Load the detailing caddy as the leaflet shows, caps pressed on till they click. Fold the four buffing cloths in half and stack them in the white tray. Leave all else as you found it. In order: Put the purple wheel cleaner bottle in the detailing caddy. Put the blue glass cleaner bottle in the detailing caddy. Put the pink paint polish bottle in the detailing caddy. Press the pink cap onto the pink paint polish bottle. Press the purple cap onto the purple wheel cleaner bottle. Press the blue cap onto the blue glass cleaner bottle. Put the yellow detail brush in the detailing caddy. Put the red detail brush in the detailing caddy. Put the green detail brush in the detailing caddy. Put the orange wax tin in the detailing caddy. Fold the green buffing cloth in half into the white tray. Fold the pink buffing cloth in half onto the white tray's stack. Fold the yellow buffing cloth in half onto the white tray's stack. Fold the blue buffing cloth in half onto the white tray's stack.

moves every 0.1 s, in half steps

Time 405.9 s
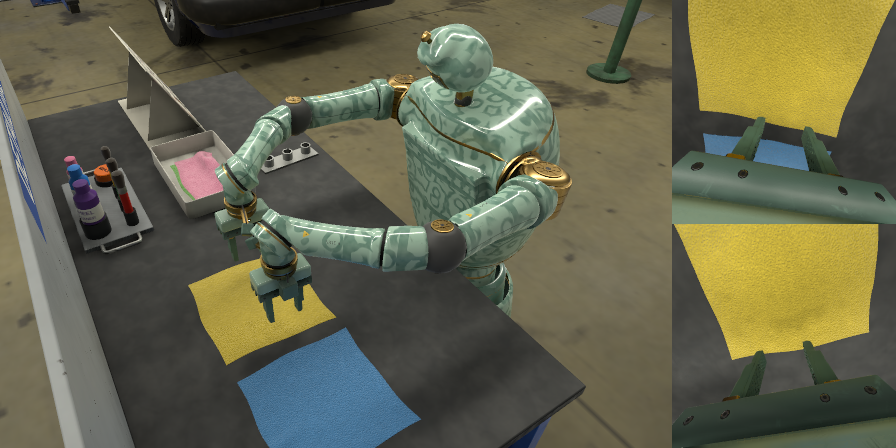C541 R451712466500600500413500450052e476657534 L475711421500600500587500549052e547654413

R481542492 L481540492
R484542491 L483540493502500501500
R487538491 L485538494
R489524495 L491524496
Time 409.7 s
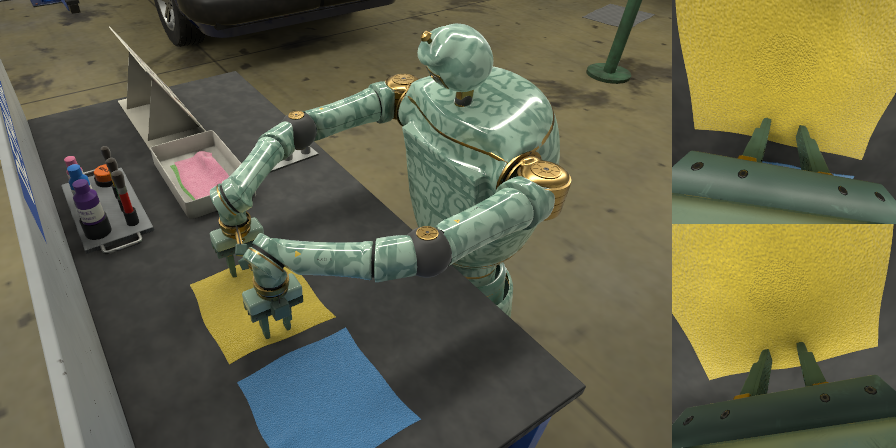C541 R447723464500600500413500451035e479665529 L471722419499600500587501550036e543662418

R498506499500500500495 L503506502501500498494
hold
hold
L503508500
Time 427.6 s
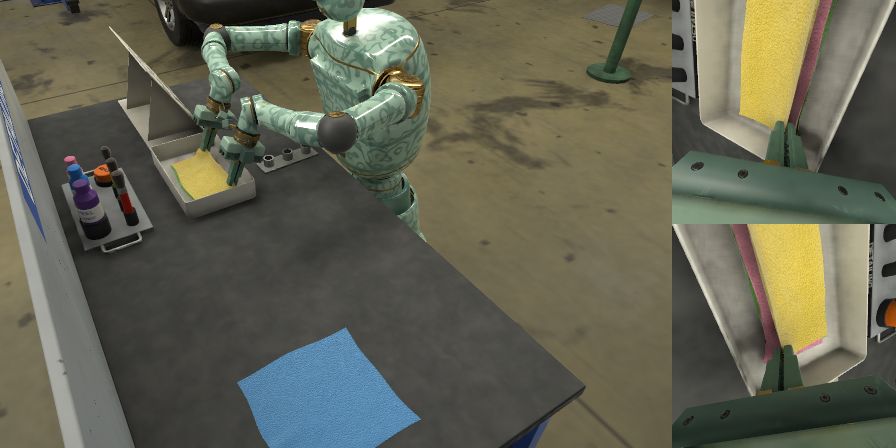C541 R404714583464590477423457452003e407659665 L429713539463590477577543548003e503652505

R510508507 L509508504
L505504503
hold
hold
L503498500
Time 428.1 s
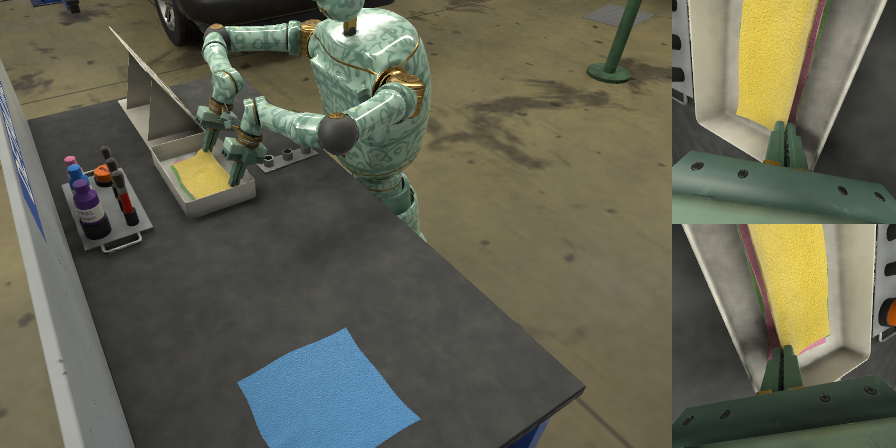C541 R404715583463590477424457452003e407659666 L430714540463590477576544548003e504652505

R502498501499500502513 L503498500500500500513
hold
R502498501500500500500
hold
L500498503
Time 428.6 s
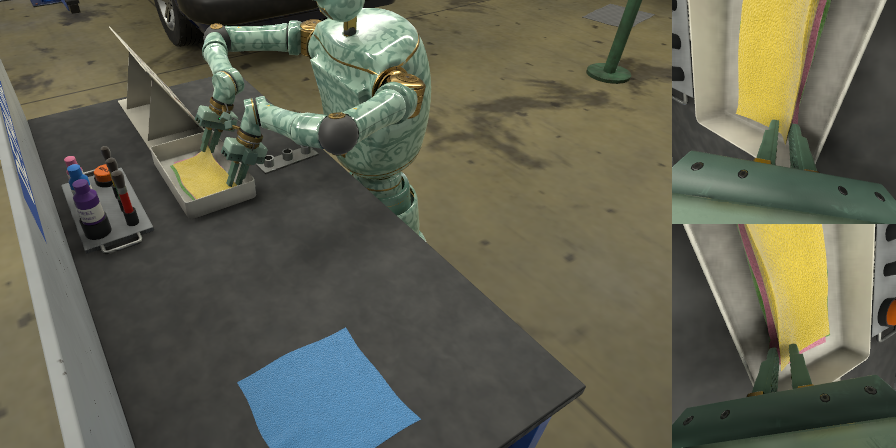C541 R404715583463590477424456452016e407659666 L430714539463590477576544548016e504652504

R508488503501500498500 L507488505
R513474506502500497500 L513474506501500498500
R513460506503500495500 L514460508505500493500
R509454504505500489500 L511452505505500489500
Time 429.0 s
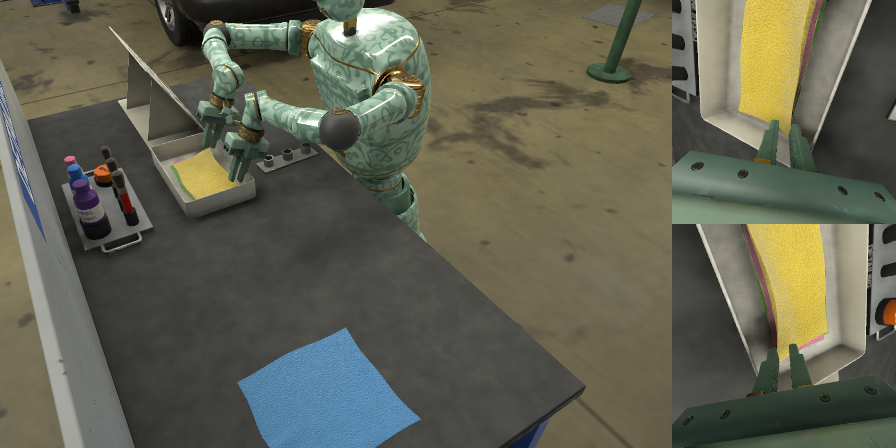C541 R406711584464591478423458452016e407656666 L432711540464591478577542548016e505649504

R500454497508500486500 L502454497508500486500
R492458490511500484500 L492458490510500482500
R487466484511500484500 L486466485511500481500
R485474482510500482500 L483474483511500484500
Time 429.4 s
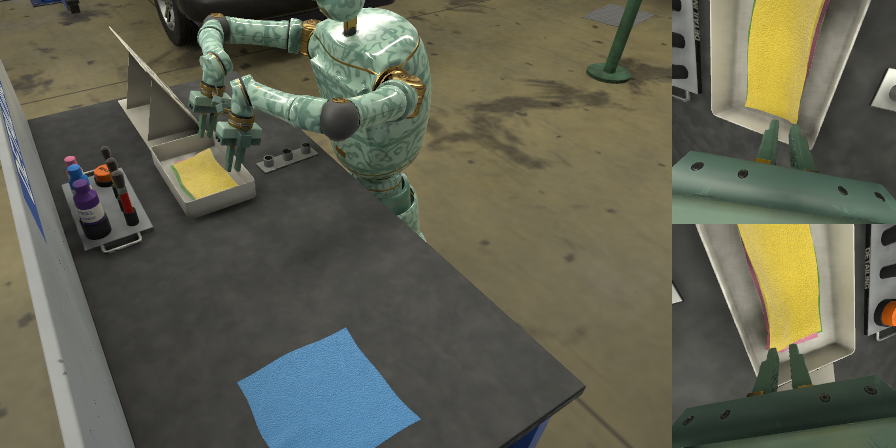C541 R405701582476596485419472449016e408650662 L431701539476596485581528551016e504643506

R483480479510500482500 L481480479511500484500
R480484473510500482536 L478484475510500482536
R477488469511500484500 L477486469510500482500
R477488467510500485500 L474488467510500482500
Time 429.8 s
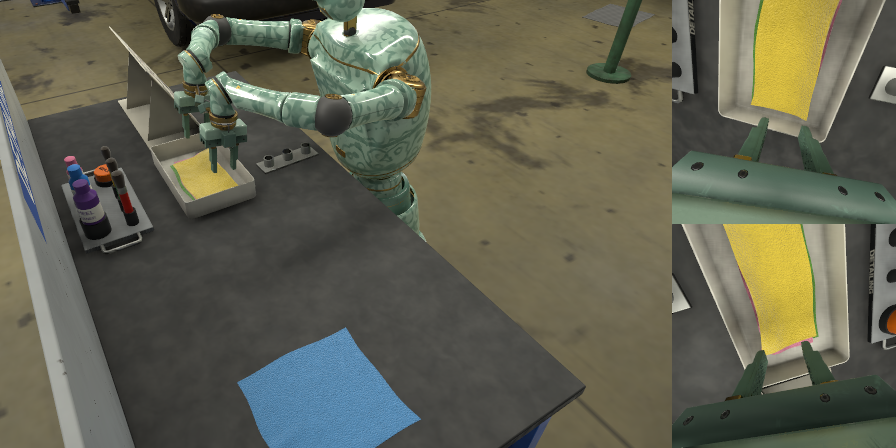C541 R400698577489599493416487448052e410648652 L426697533489599493584513552052e499643510

R479492468508500486500 L476492468508500486500
R479494471506500487500 L481494472507500490500
R484496477506500492500 L484496477506500492500
R490498483503500495500 L487498484503500495500
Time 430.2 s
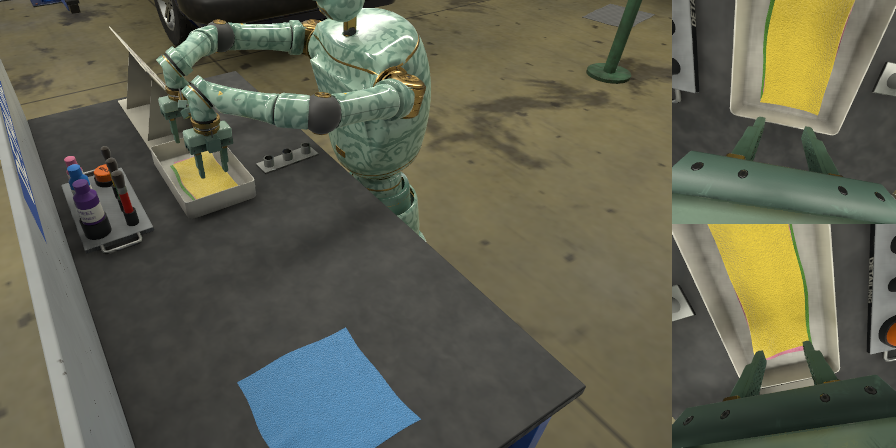C541 R396697570499600499415499447052e414648641 L421696526499600500585501553052e494645514

L493498493501500498500
R498498499
hold
hold
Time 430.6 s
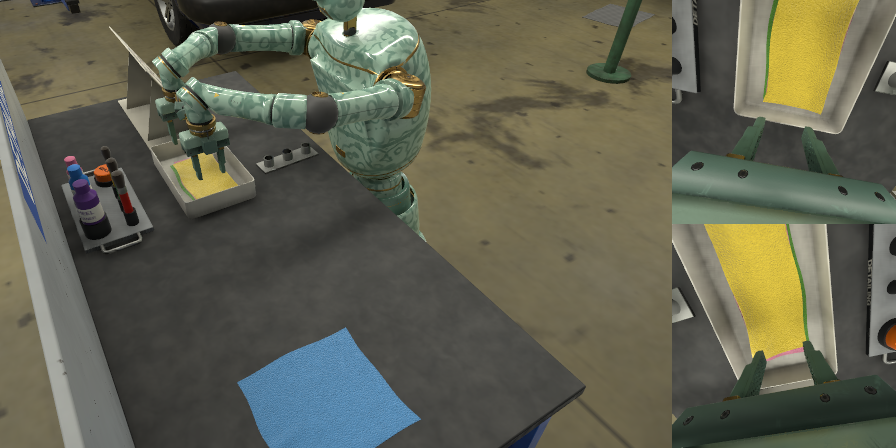C541 R395697569500600500415500447052e415648639 L420696525500600500585500553052e492645516

hold
B500503500
B500508500
B500514500
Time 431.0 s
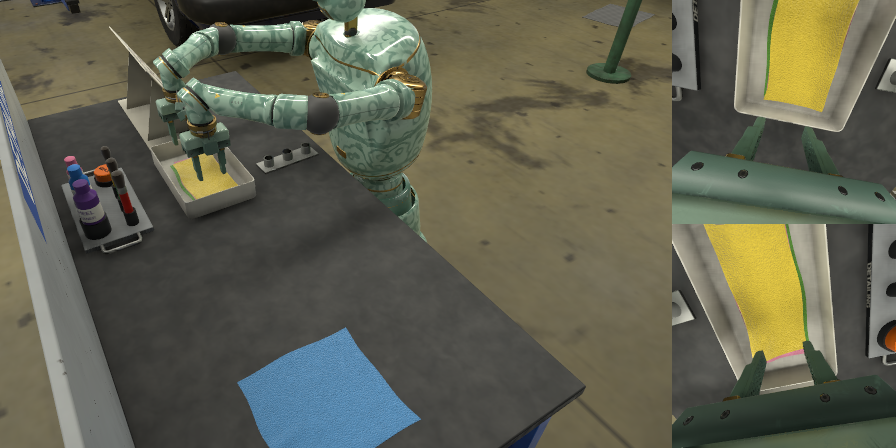C541 R396697567500600500415500447052e416648637 L421696524499600500585500553052e493645514

B500520500
B500526500
B500531500
B501535500
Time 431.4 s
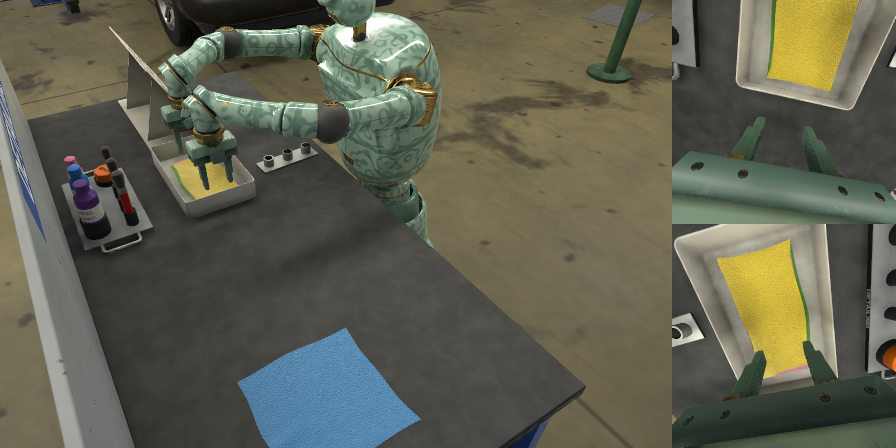C541 R403697557500600500415500447052e421648628 L428696513499600500585500553052e499645505

B501541501
B500545501
B500550500
B501554500
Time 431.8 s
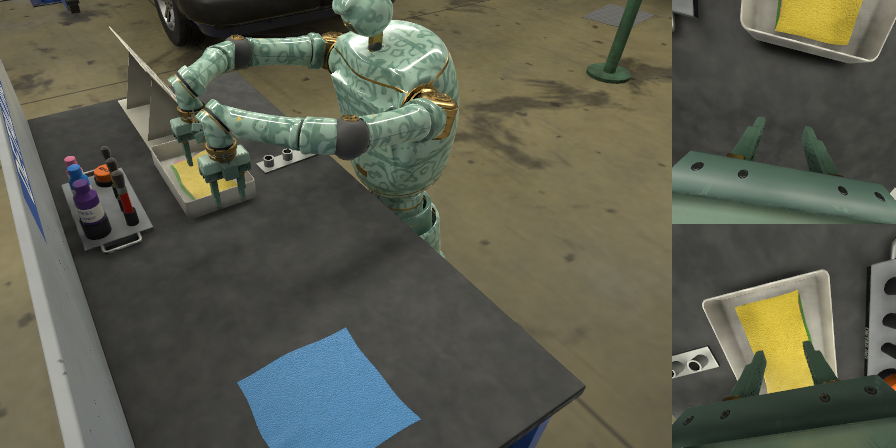C541 R413697539500600500415500447052e431648611 L439696496499600500585501553052e509645488

B501558500
B500560501
B500563501
B500566501
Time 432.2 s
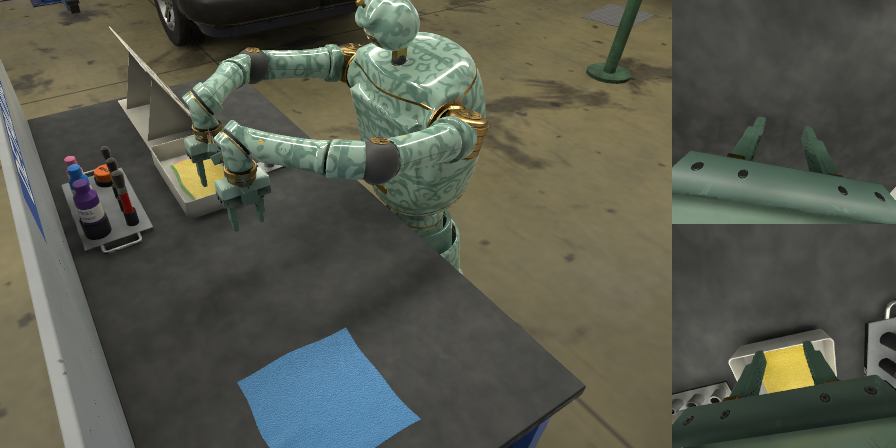C541 R427697515500600500415500447052e445648588 L453696472499600500585501553052e523645465

B501568501
B501571500
B501570500
B500572501
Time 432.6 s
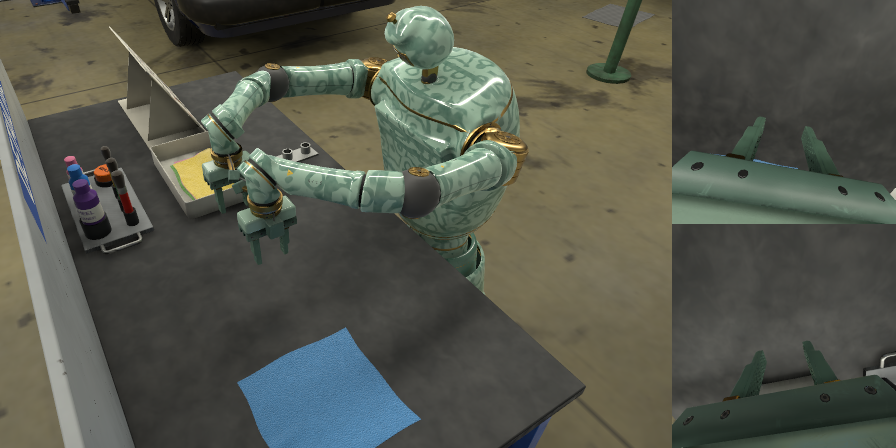C541 R443697489500600500415500447052e461648562 L469696445499600500585500553052e539645439

B500571501
B501571501
B501571501
B500570501
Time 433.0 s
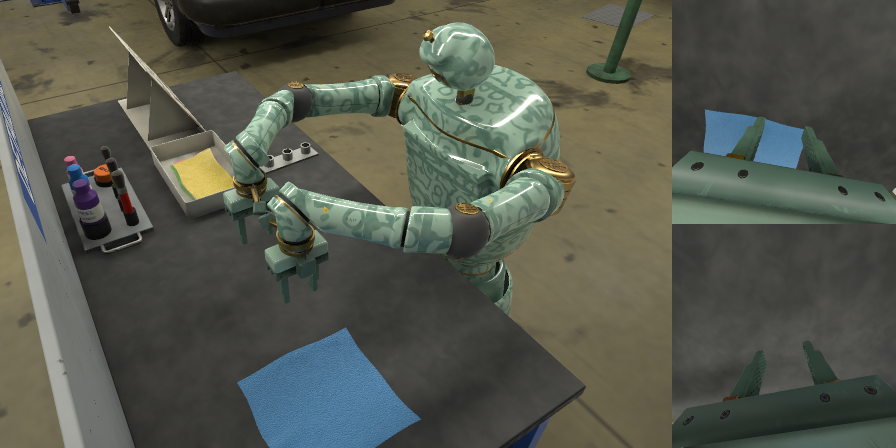C541 R460697462500600500416500446052e477648535 L485696419500600500585500553052e556645413

B500568500
B501564500
B501562500
B501559501
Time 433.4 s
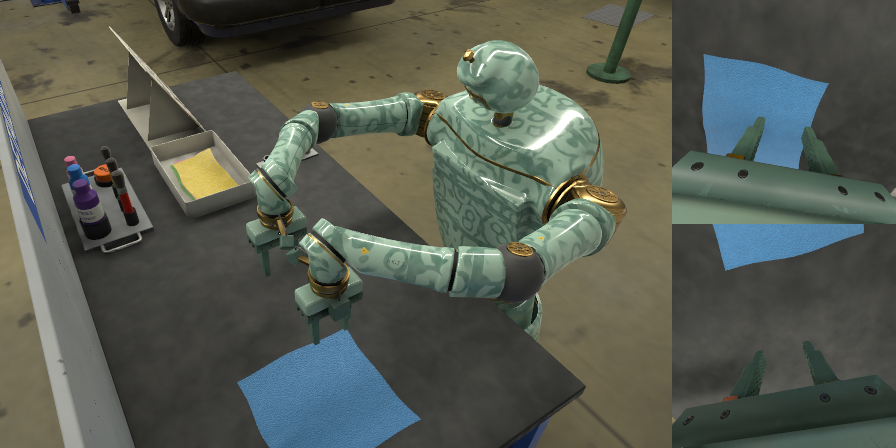C541 R475697438500600500416500447052e492648511 L500696394499600500585500553052e571645388

B500555501
B500552500
B500547500
B501542501
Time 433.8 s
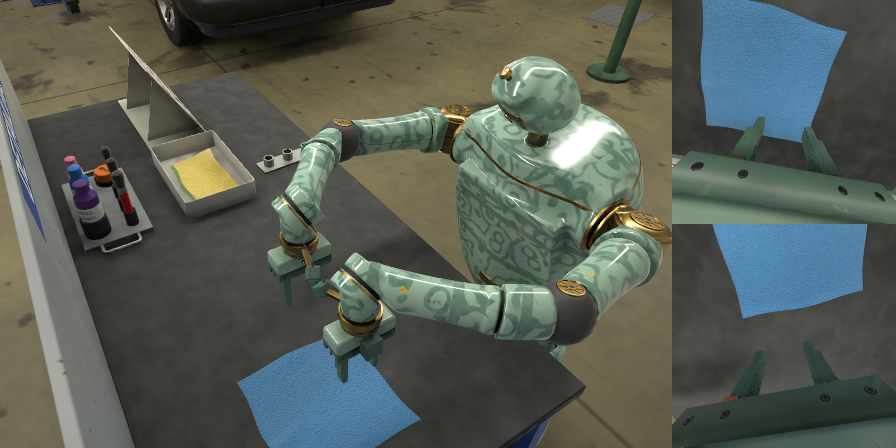C541 R486697419500600500416500446052e504648491 L512696376499600500584500554052e583645369

B501538501
B500533500
B500528500
B500522500
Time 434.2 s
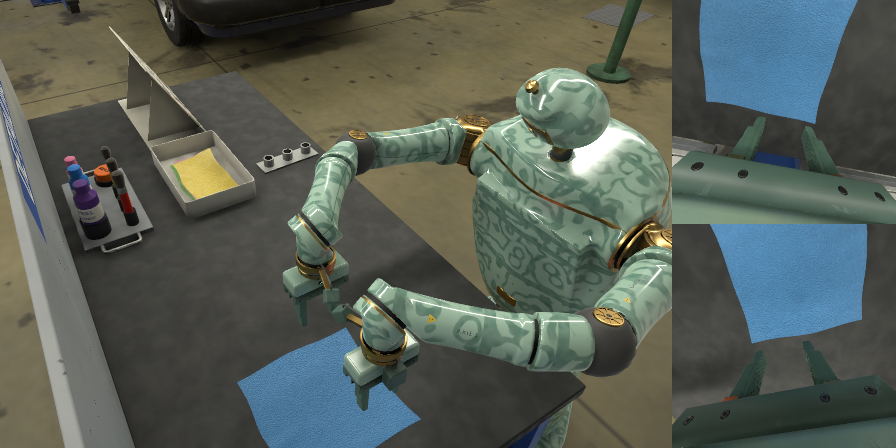C541 R494697407500600500416500446052e512648478 L520696364499600500584501554052e591645356

B500516500
B500510500
B500505500
hold
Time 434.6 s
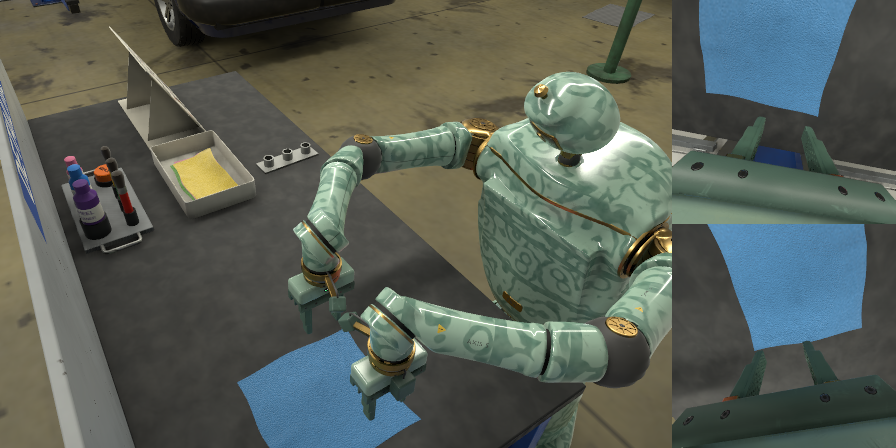C541 R496697404500600500416500446052e515648474 L522696361499600500584500554052e594645352

hold
hold
hold
R496510499 L496510499
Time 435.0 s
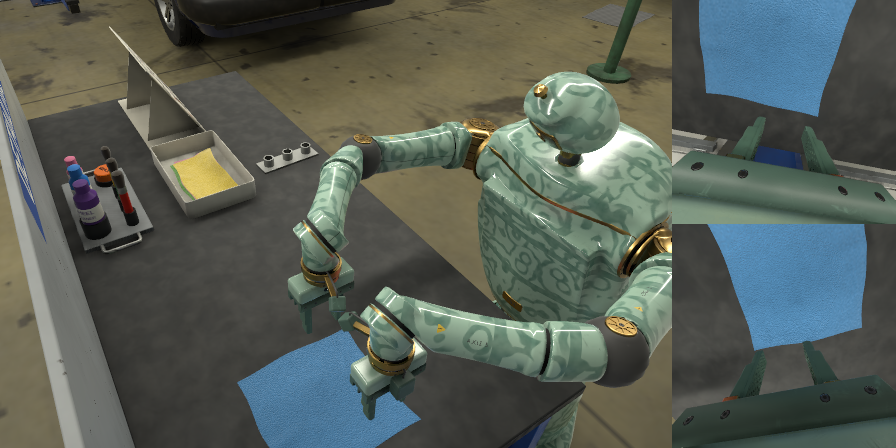C541 R496697404500600500416500446052e515648474 L521696361499600500584501554052e594645352

R490522498 L490522498
R483536496 L484536498
R481544496 L481542496
R478546497 L478546497
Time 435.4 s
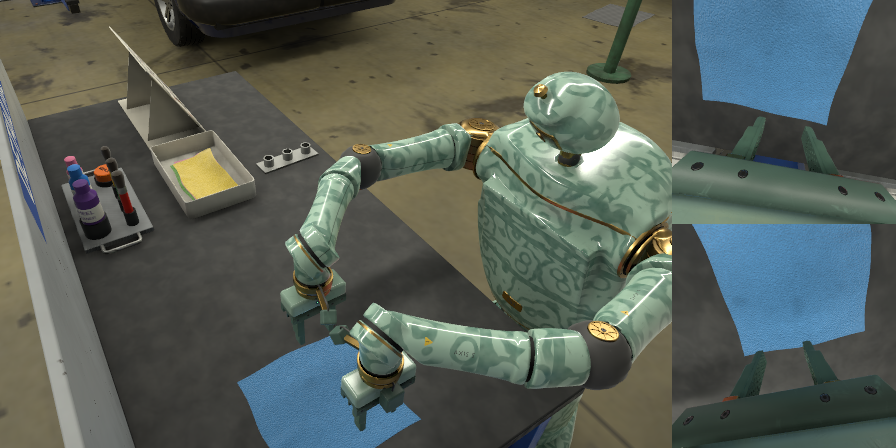C541 R491705403500600500416500446052e515653472 L517704360500600500584500554052e591650354

R476546496 L478546497
R476546496 L479546495500500500500
R478546497 L479546495
R481540496 L481540496
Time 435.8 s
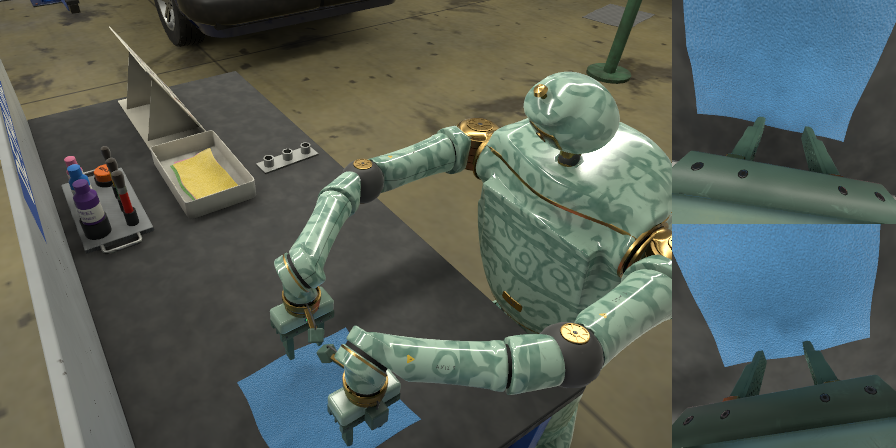C541 R486716402500600500416500446052e516660469 L513715359500600500584500554052e586657359

R485532497 L484532498
R490524498 L488524499500498500500
R491518499 L491516499
R496508499500500500500 L496508499
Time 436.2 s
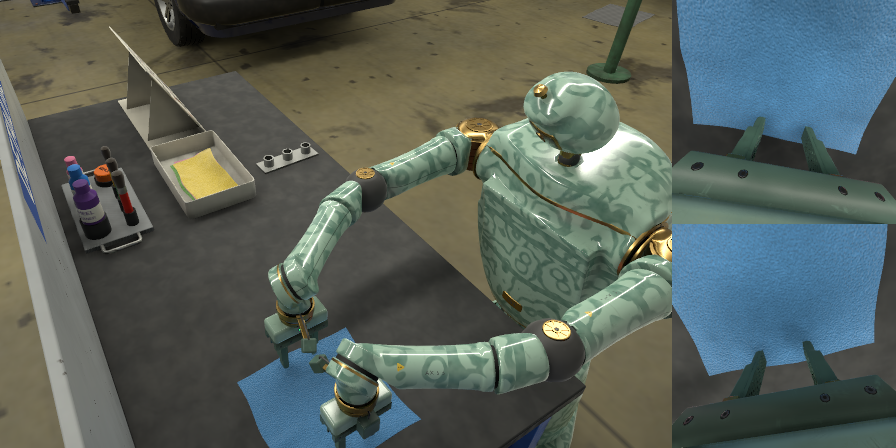C541 R484721402500600500416500446052e518663466 L510720358501600501584499554052e582661364

hold
R502498501
hold
hold
R502502501 L502502501
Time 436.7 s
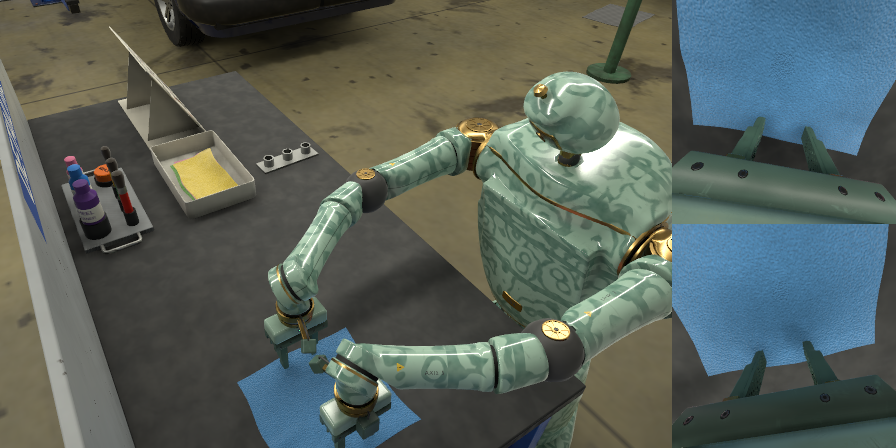C541 R484721402500600500416500446052e518663466 L510720358500600500584499554052e582661364

R502504501 L502504501
R500504500 L500506500
R500504500 L500506500
R502504501 L502504501
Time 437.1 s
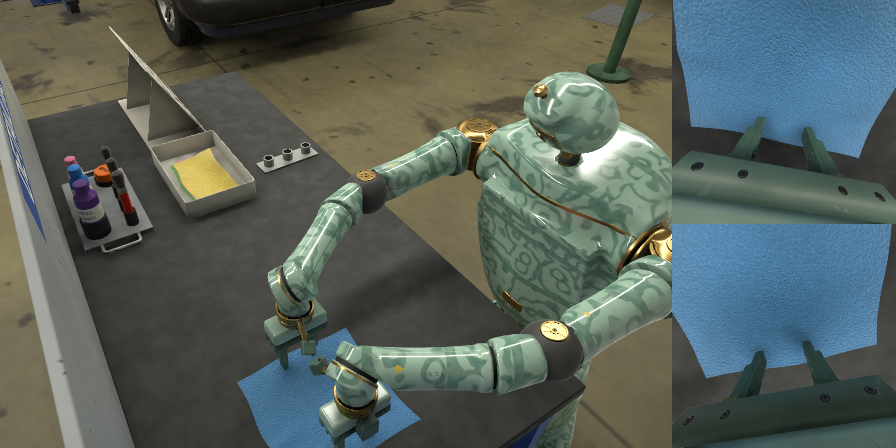C541 R484722402500600500416500446052e518664465 L510721358500600500584499554052e582662364

R502504501 L502504501
R502504501 L503506500
R502506501 L502506501
R500506500 L502506501
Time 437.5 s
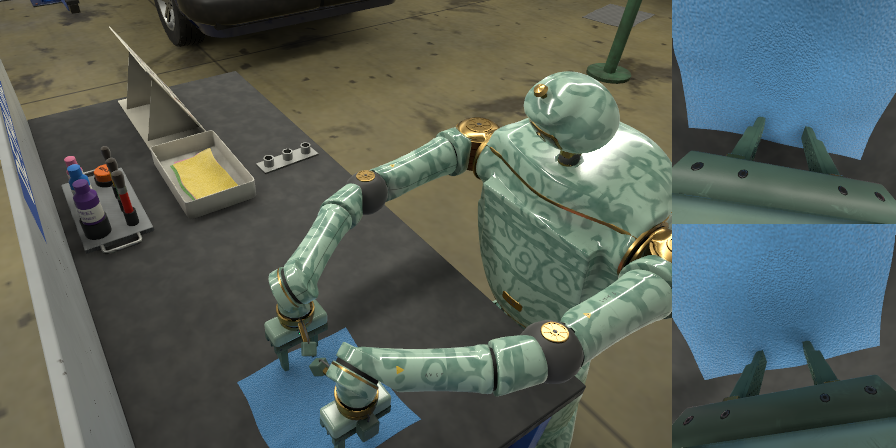C541 R484723402500600500416500446051e518665466 L510722358500600500584500554052e582662364

L502506501500500500500
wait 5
R500504500
hold
hold
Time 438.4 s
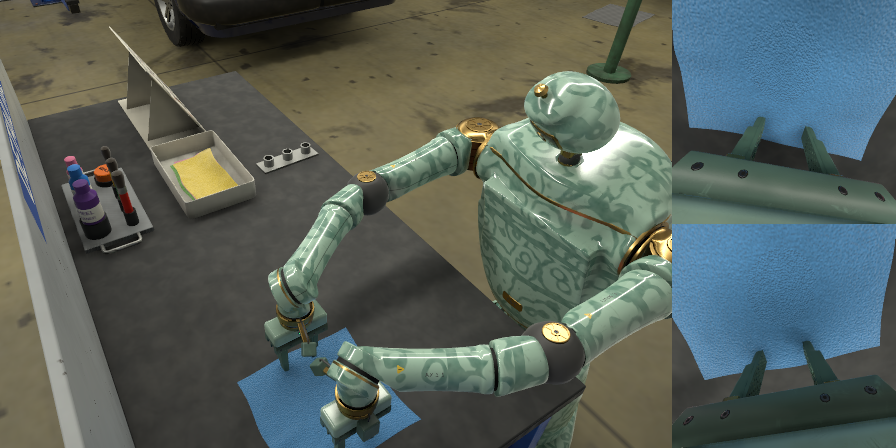C541 R484723402500600500416500446051e519665465 L510723358499600500584501554052e582663364

R500504500500500500494 L502506501501500498493
hold
R500504500
hold
